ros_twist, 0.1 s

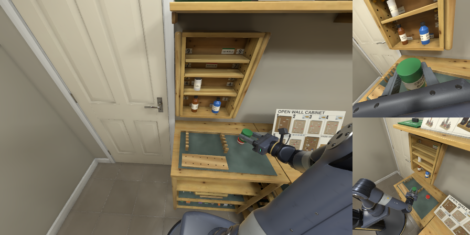R 515 -68 1094, 68 68 -27, 71 -70 1, 47. Base. Camera 22 175 1563, 73 20 -65, 26 -97 0

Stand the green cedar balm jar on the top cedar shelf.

twist: {linear: {x: 0.119, y: 0.046, z: 0.263}, angular: {x: 0.00, y: -0.01, z: -0.17}}
gripper: {position: 0.037}
cmd_vel: {linear: {x: 0.000, y: 0.000}, angular: {z: 0.00}}
